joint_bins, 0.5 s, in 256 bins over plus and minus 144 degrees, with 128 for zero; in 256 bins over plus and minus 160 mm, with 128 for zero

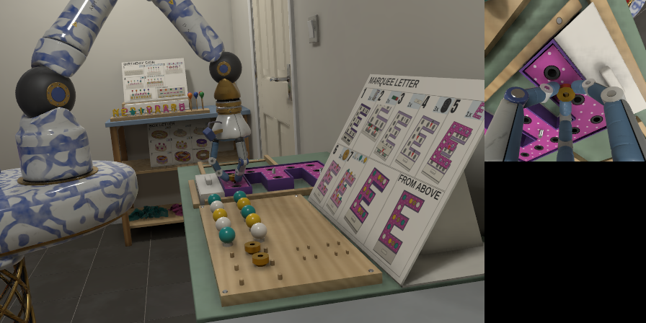R joints -15 31 -31 121 29 34 -124, 439 -80 31, 0 0 -100, 5 100 0, 19, tips 0 -17 146, 17 8 146, -14 9 145. Torso joints 516. Base. Camera -128 -1035 304, 51 83 -21, 84 -54 -7

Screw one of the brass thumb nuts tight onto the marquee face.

118 133 115 128 141 133 174 7 128 129 128 127 127 127 130 127 127 128 128 128 128
